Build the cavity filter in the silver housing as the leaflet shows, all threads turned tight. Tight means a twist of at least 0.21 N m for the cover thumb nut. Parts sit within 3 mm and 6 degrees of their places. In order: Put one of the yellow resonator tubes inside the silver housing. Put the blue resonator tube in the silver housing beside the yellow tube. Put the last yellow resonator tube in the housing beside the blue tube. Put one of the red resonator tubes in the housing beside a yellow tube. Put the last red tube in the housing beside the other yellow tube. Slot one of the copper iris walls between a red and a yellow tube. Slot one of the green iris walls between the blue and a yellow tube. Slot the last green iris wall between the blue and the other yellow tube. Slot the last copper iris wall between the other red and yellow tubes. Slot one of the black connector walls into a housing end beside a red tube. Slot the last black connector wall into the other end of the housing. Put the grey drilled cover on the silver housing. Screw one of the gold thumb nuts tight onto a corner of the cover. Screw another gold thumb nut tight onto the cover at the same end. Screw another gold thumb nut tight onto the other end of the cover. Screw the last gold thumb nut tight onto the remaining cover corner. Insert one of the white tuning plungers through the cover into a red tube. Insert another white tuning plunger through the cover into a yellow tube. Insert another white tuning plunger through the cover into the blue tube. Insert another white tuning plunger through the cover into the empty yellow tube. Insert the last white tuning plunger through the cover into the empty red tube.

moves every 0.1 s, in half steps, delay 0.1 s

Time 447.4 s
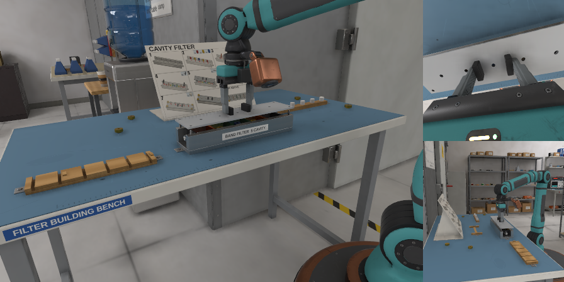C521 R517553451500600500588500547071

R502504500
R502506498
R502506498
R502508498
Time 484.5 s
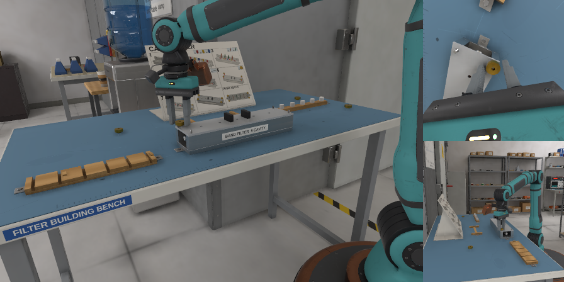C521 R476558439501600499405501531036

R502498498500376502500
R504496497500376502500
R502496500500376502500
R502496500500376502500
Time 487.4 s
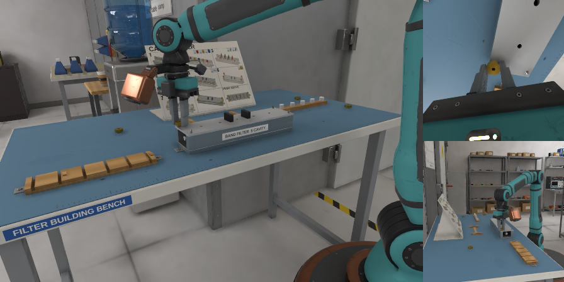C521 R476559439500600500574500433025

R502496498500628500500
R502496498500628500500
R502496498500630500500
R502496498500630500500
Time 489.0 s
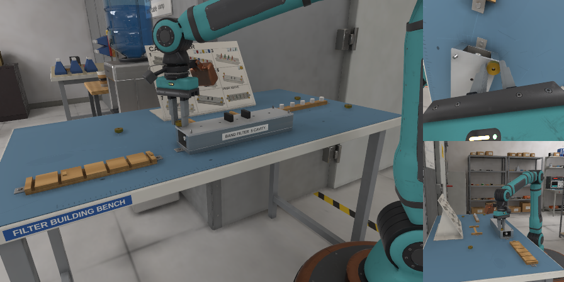C521 R476559439500600500416500554025

R502496498500502500515
hold
hold
hold
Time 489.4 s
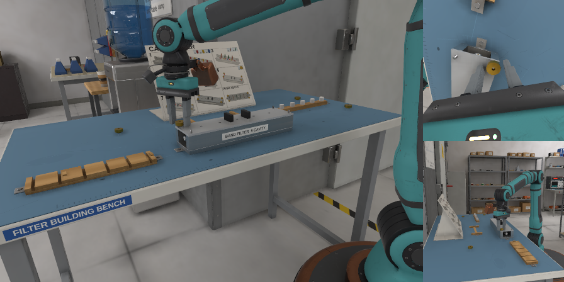C521 R476559439500600500416500554040

hold
R502488500
R502472500
R494450503
R485432508
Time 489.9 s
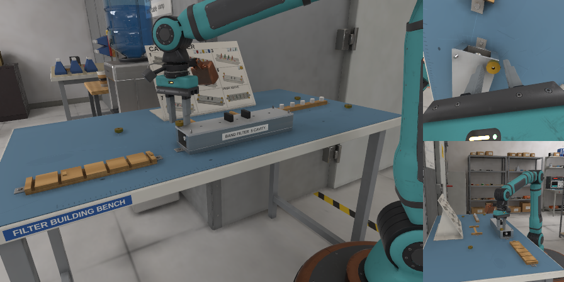C521 R476557439500600500416500555040

R474434514
R469452519
R465472520500486500500
R461484522500464500500
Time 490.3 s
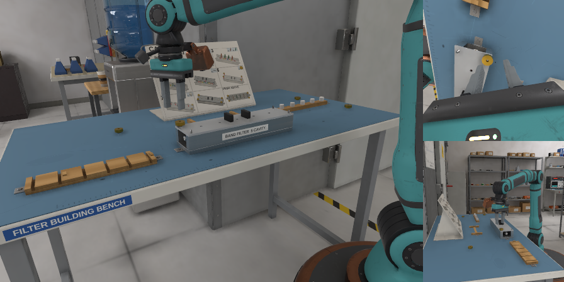C521 R472546441500600500416500555040

R461492522500436500500
R461496522500410500500
R461500522500392500500
R461504522500384500500
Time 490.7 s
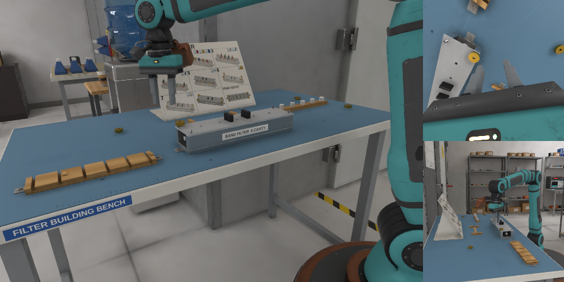C521 R464545446500600500403500523040

R461506522500382502500
R461508522500382502500
R461508522500384502500
R461510522500384500500
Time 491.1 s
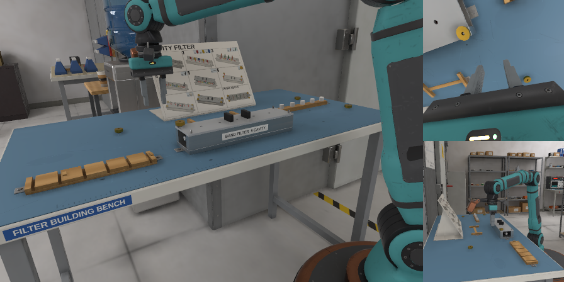C521 R457546450500600500413500452040

R461510522500384500500
R463510522500382502500
R459514525498394502500
R452518528498414502500
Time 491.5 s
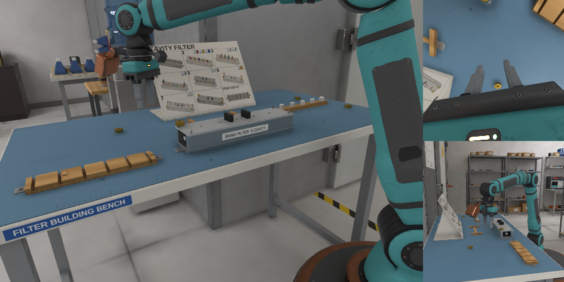C521 R449548454501600500468500405040

R435526537500444500500
R418532548500472500500
R409536553
R410538555
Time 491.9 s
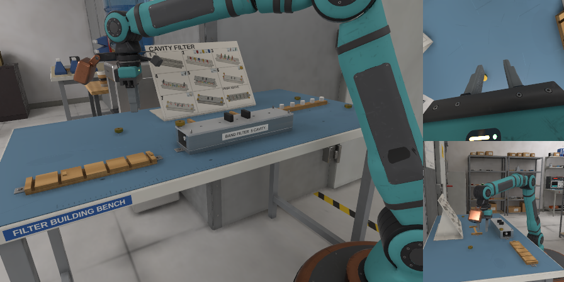C521 R438553461500600500509500400040

R422538545
R439540534
R459536521
R480530511
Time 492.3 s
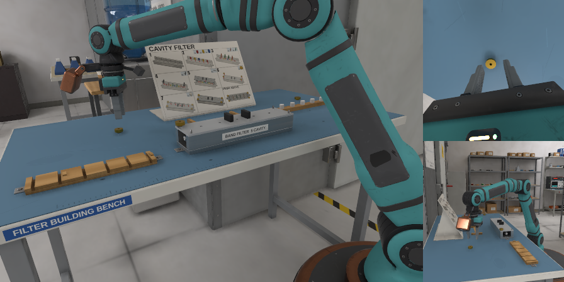C521 R423561470501600499510499400040

R494518503
hold
hold
hold
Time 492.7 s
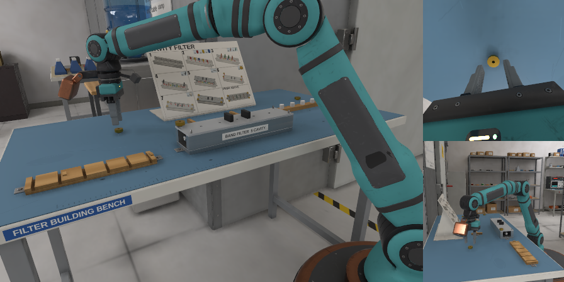C521 R420565471500600500509500400040

R502508500
R502518500
R502528500
R502528498
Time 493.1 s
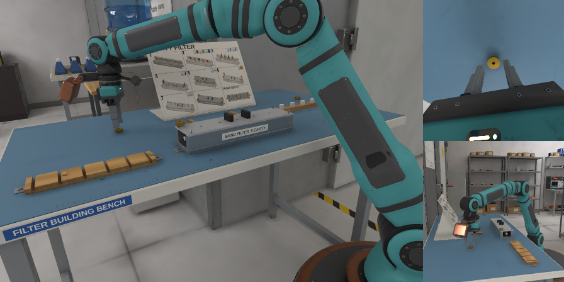C521 R420568472500600500509500400040

R504524497
R502514498
R502506498
R502502498500500500460
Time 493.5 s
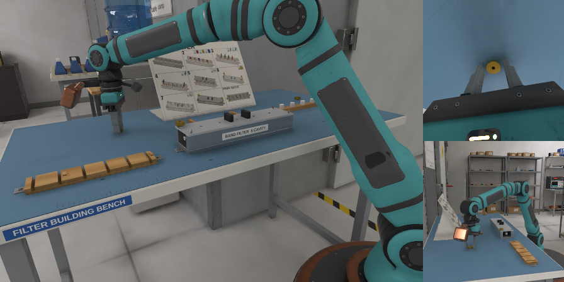C521 R420572471500600500509500400040

hold
hold
hold
R502494500500496502500
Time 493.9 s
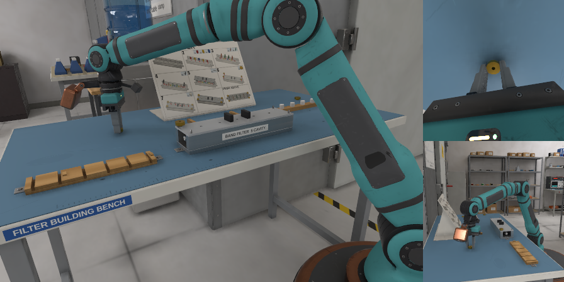C521 R420573471500600500509500400025

R504482497500484502500
R511464494500468500500
R529444477500450500500
R553432461500434500500
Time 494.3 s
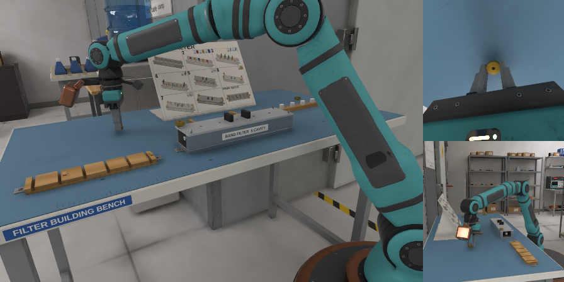C521 R421569471500600500522500402025

R576434441500424500500
R590446431500422500500
R597460426500422500500
R601468425500422500500
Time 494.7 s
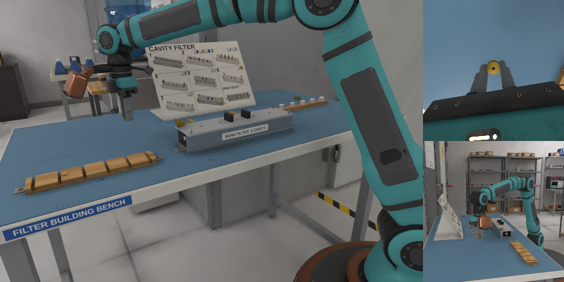C521 R434559461500600500564500423025

R601472425500422500500
R601474423500422498500
R601476423500422498500
R603476423500422498500
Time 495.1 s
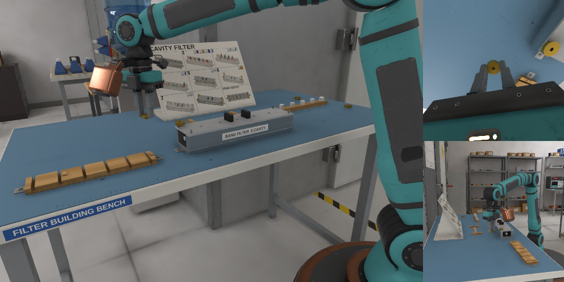C521 R452554447499600501593501463025

R603476423498422498500
R601474421498422498500
R597480426500422498500
R592488429500422500500
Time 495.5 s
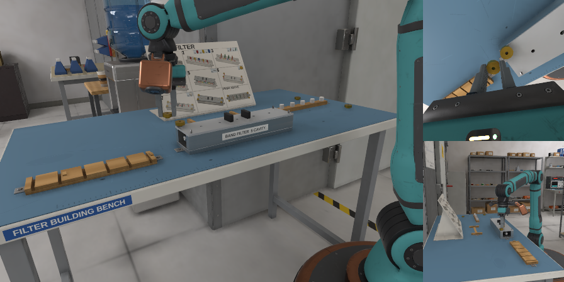C521 R470551433500600500599500512025

R578502441500422500500
R559516454500424498500
R536524472500434498500
R518524487500448498500
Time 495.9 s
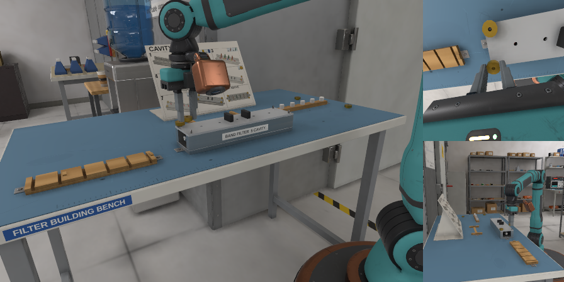C521 R483552423500600500582500557025

R508514497500470500500
hold
R502498498500498500500
hold
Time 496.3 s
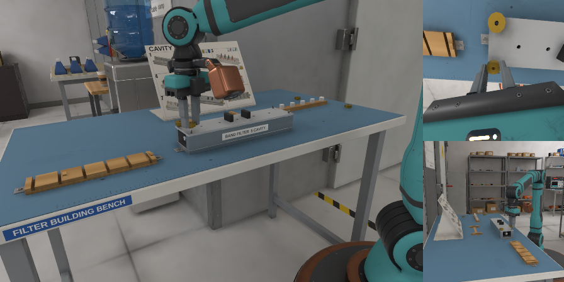C521 R485555423500600500570500571025

R502498498500500500500
hold
R502502500
R502504500
R502508500
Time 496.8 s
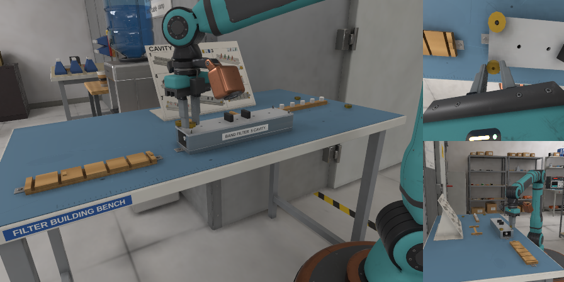C521 R485555422500600500570500571025

R502508498
R502508498
R502506498
R502504498
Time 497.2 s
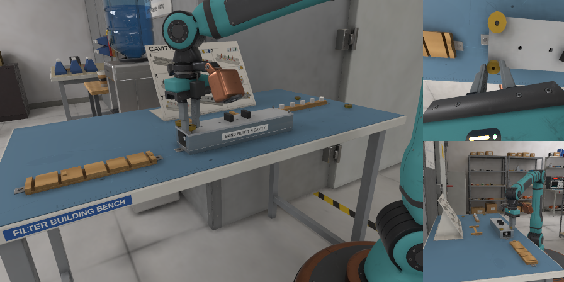C521 R485557423500600500570500571025

hold
hold
R502500500500544500500
R502500500500586500500
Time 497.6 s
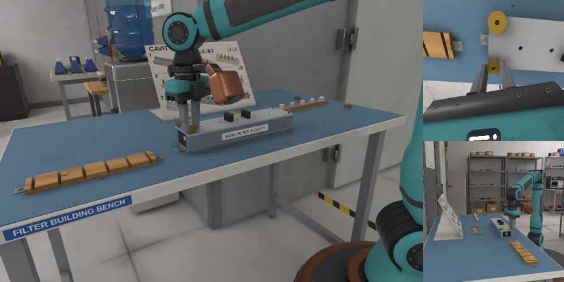C521 R485557422500600500571500571025

R502500500500618500500
R502500500500624500500
R502500500500626500500
R502500500500624500500
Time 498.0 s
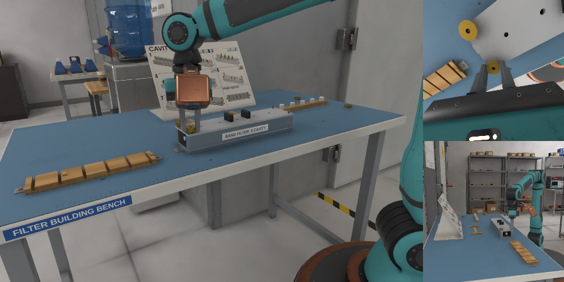C521 R485557422500600500600500508025

R502500500500624500500
R502500500500626500500
R502500500502626500500
R502500500502626500500
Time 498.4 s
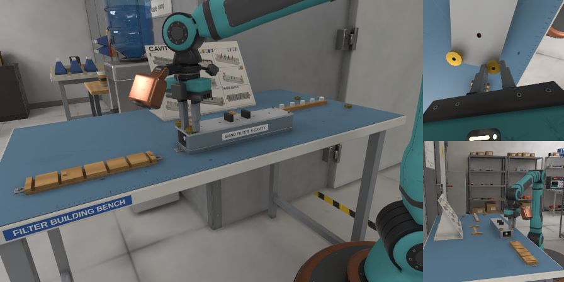C521 R485557422500600499576499435025

R502500500502626500500
R502500500502626500500
R502500500502626500500
R502500498502624500500
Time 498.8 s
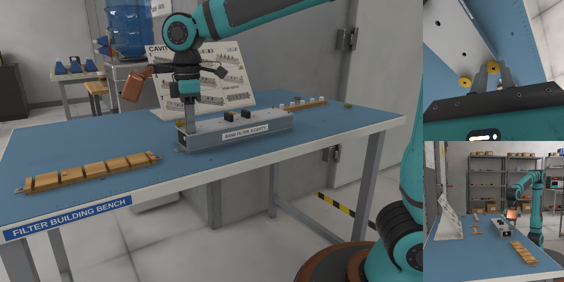C521 R485557423500600500508500400025

R502500498502624500500
R502500498502626500500
R502500498502626500500
R502500498502626500500
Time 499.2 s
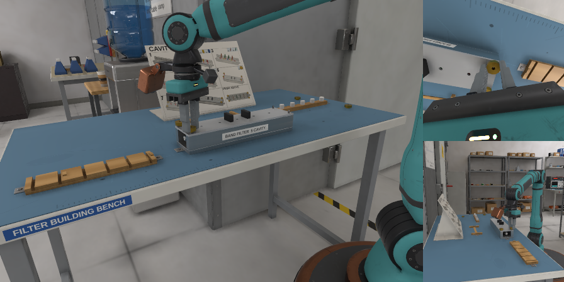C521 R485557423500600500435500424025

R502500498500624500500
R502500498500626500500
R502500498500626500500
R502500498500626500500
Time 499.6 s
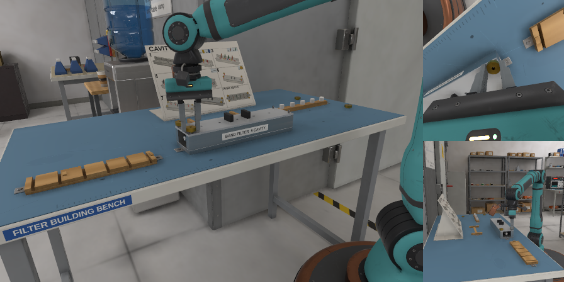C521 R485557423500600500400500492025

R502500498500624498500
R502500498500624498500
R502500498500626500500
R502500498500626500500
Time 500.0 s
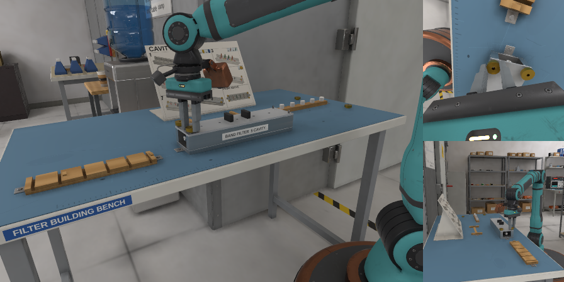C521 R485558423500600500424500564025

R502500498500626500500
R502500498500618500500
R502500498498582500500
hold
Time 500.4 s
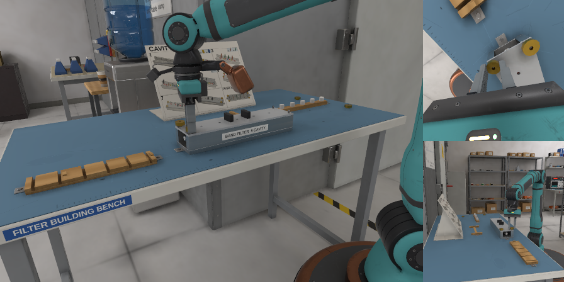C521 R485558423500600500489500599025

hold
R502500498500502500500
hold
hold
R502498498
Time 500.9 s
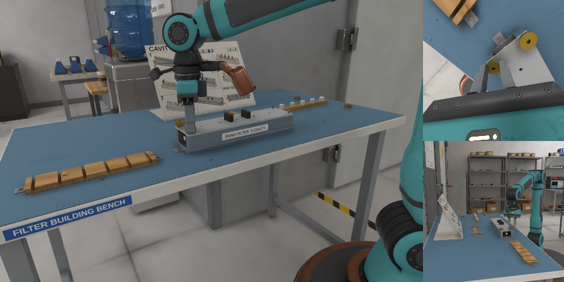C521 R485558423500600500499500600025

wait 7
R502498498500500500511
hold
hold
hold
hold
R502498500500472500500
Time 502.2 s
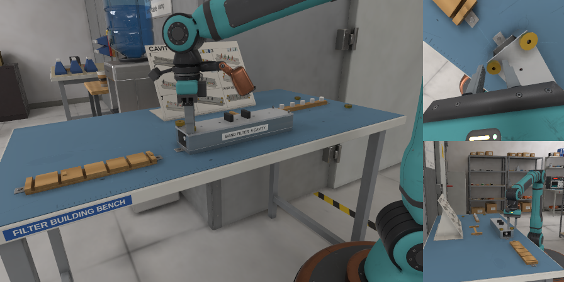C521 R485558422500600500499500600036

R502498500500430500500
R502498500500394500500
R502498498500380500500
R502498498500376500500
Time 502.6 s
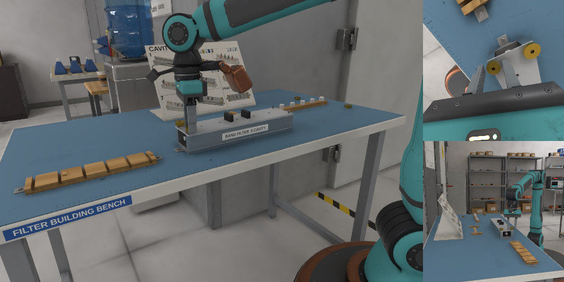C521 R485558423500600500464500593036

R502498498500376500500
R502498500500376500500
R502498500500376502500
R502496498500376502500
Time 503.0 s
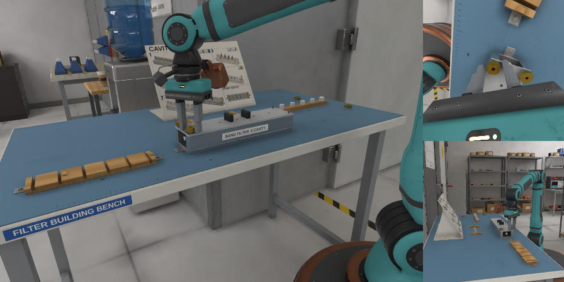C521 R485558423501600500409501541036

R504496497500376502500
R502496498500376500500
R502498500500376500500
R502498500500376502500
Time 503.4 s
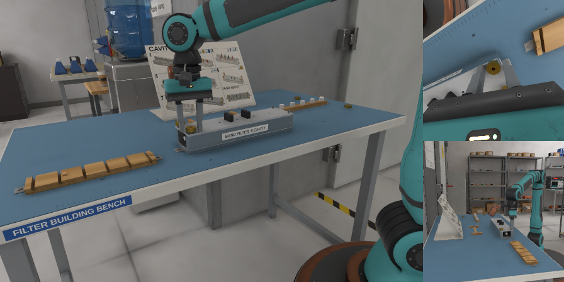C521 R485558422500600500406500465036

R502498500500376502500
R504496497500376502500
R502498498500376500500
R502498498500376500500
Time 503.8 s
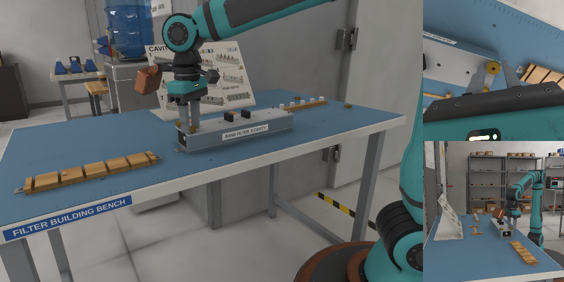C521 R485558423500600500459500409036

R502498500500376500500
R502498500498376500500
R502496500498376500500
R502498498498376500500
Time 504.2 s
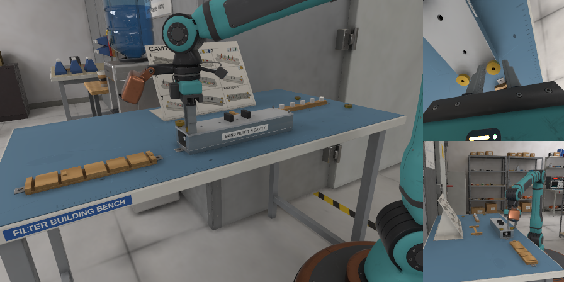C521 R485558423500600500535500406036

R502498498500376500500
R502498498500376500500
R502496500500376500500
R502496500500376500500
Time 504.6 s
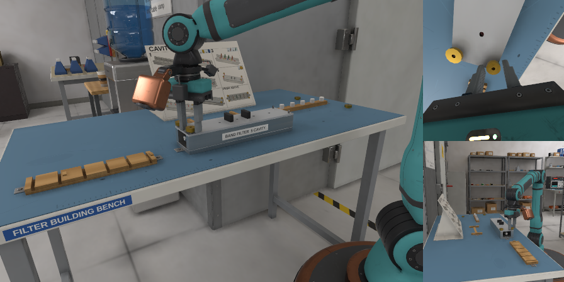C521 R485558422500600500591500459036

R502498500500376500500
R502498498500376500500
R502498498500376500500
R502498498500404500500
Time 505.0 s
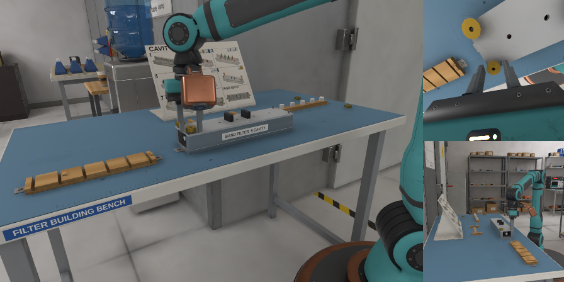C521 R485558423500600500594500535036

R502498500500446498500
hold
R502498498502496500464
hold
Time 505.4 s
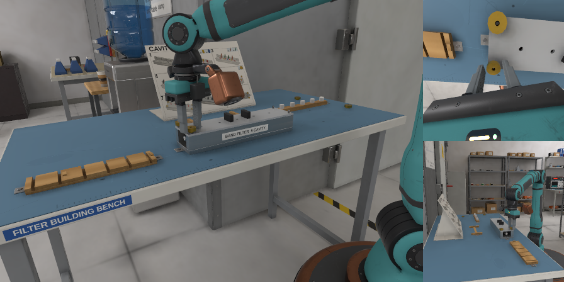C521 R484558423500600499570500572036

R504496497
R502496500500502500500
hold
hold
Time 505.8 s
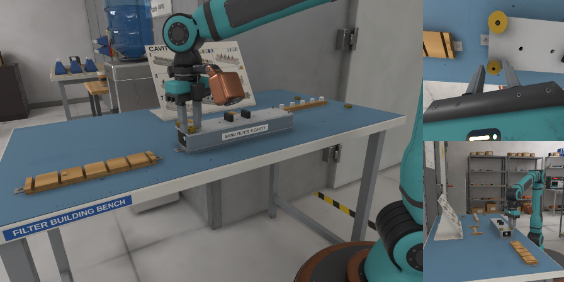C521 R485558423500600500570500572036

hold
R502498498500526500500
R502498498500570500500
R502498498500606500500
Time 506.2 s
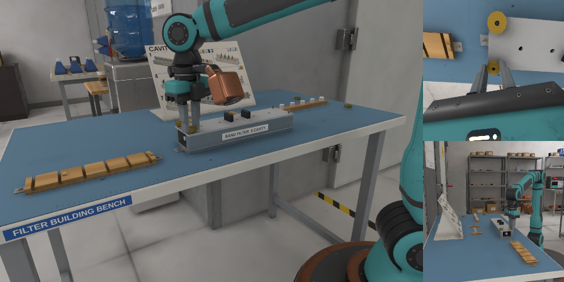C521 R485558423500600500573500569025

R502498498500620500500
R502498498500622500500
R502498498500624500500
R502498498500624500500
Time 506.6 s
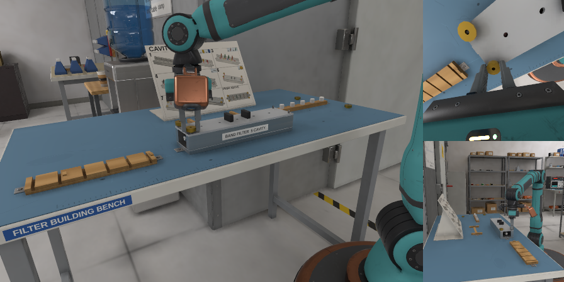C521 R485558423500600500600500506025

R502498498500624500500
R502498498500624500500
R502498498500624500500
R502498498500624500500
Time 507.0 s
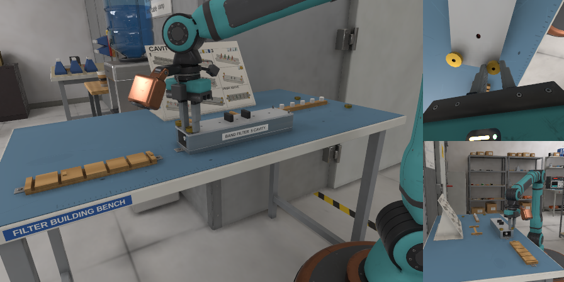C521 R485558423500600500575500434025

R502498498500624500500
R502498498500626500500
R502498498500626500500
R502498498500624500500
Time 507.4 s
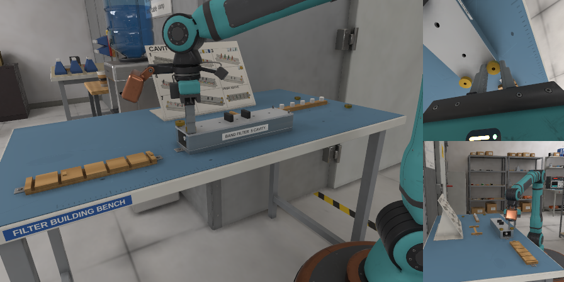C521 R485558423500600500506500400025

R502498498500624500500
R502498498500624500500
R502498498500624500500
R502498500500624500500
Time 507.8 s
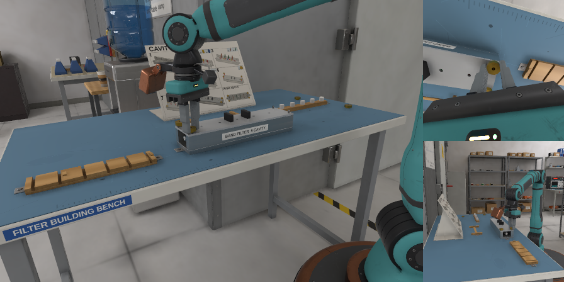C521 R485558423500600500433500426025

R502498500500624500500
R502498500500624500500
R502498498500624500500
R502498498500624500500
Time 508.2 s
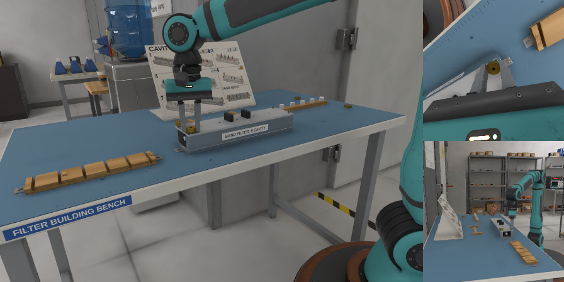C521 R485558423500600500400500494025

R502498498500624500500
R502498500500624500500
R502498500500624500500
R502498500500624500500
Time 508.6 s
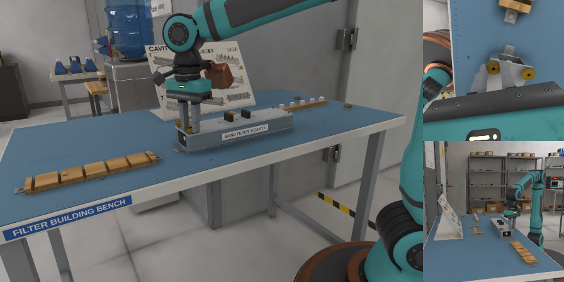C521 R485558423500600500425500566025

R502498500500624500500
R502498498500598500500
R502498498500556500500
hold
